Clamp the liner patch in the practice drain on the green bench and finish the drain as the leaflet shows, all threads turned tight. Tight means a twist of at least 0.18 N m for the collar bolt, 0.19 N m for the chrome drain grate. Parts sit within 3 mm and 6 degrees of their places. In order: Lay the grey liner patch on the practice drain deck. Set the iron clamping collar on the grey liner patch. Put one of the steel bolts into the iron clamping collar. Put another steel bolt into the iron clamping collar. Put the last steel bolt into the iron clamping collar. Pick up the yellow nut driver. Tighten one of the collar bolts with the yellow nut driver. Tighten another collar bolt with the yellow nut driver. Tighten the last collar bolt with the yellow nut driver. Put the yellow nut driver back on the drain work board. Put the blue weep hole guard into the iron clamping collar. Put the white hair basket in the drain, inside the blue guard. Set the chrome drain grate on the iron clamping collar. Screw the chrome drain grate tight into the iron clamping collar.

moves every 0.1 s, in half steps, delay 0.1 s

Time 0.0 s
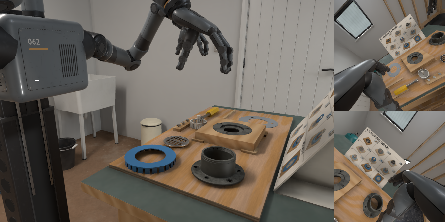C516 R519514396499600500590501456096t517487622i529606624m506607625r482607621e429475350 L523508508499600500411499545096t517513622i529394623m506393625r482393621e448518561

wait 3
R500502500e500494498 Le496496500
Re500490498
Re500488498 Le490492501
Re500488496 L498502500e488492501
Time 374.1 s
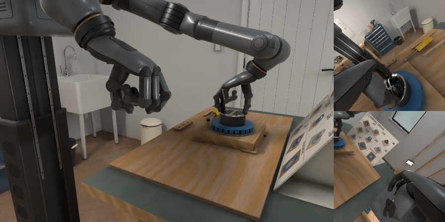C516 R485530351500600500597500475009t517529607i525564609m506544575r487540567e399434316 L554554443499600501585501447062t518490624i527413626m506409624r486457556e506477472

Lt499488499m500506500
hold
hold
L496510500t499496501i500497500m500502500r500501502
L496506500t499509501i501491500m500494500r500501505
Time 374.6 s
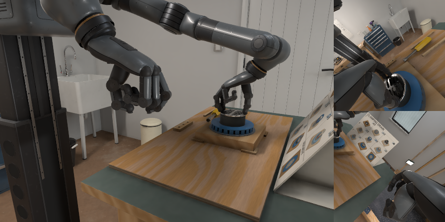C516 R486530351500600500597500475009t517529607i525564609m506544575r487540567e399434316 L554554443499600501585502447062t518490624i527413626m506409624r486458557e505477471

L496502500t499517500i501489500m500489500r500502509e503496508
L496502500500498502500t499519498i501487498m500489500r500501508
L500502500500494502500t499520496i501492499
L500500498500488500500t500509498
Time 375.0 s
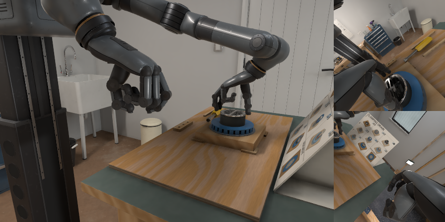C516 R486530351500600500597500475009t517529607i525564609m506544575r487540567e398434316 L553554443498600501586502449092t517508623i529399625m506398625r487459566e506477473

L500498498500476500500t500502500i500499500m500499500
L500500502500458500500t500498501
L500502502500428500500
L498504504498400500500
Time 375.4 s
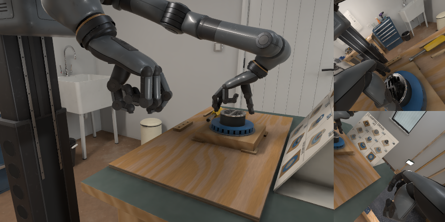C516 R486530351500600500597500475009t517529607i525564609m506544575r487540567e398434316 L553554443499600501598502479096t517510623i529398625m506398625r487459566e506477473

L500506504498386500500
L501506506498382502500t500499500e491528622
L500504504498384502500
L498502502498382500500
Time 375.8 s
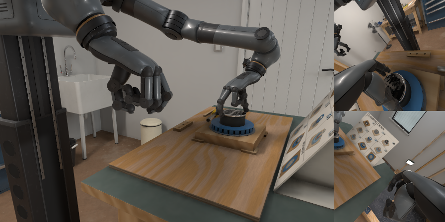C516 R486530351500600500597500475009t517529607i525564609m506544575r487540567e398434316 L553556443498600500580501560095t517509623i529398625m506398625r487459566e504483497

L496502500498382500500
L496502500496384500500e439518619
L498504500498388500500
L498504500498394498500e437522577
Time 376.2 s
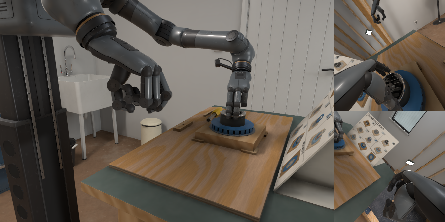C516 R486530351500600500597500475009t517529607i525564609m506544575r487540567e399433316 L553556444499600500507500600094t517509623i529398625m506398625r487459566e492487521

L498504498498400498500e431542550
L498500498496402498500
L498496496496404498500e430564500
L498498496498400498500
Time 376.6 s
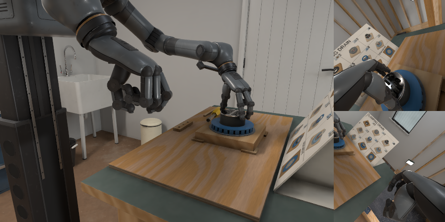C516 R486530351500600500597500475009t517529607i525564609m506544575r487540567e399434316 L553556444500600499447501585094t517509623i529398625m506398625r487459566e482494528

L498500498500394498500
L500498498500388498500
L500498498500384498500
L498498498500382498500
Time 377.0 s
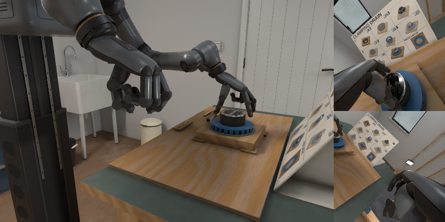C516 R486530351500600500597500475009t517529607i525564609m506544575r487540567e399433316 L553556444501600499402501522094t517509623i529398625m506398625r487459566e468510517

L498498496500382498500
L498498496502382500500e517510379
L498498496502384500500e535490385
L500498496502384500500
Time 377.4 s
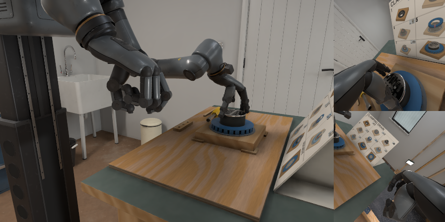C516 R486530351500600500597500475009t517529607i525564609m506544575r487540567e399434316 L553557443501600500427501432094t517509623i529398625m506398625r487459566e468517486

L498498496502390500500
L494498495502432502500
L496496496502474500500
L498496500502496500500
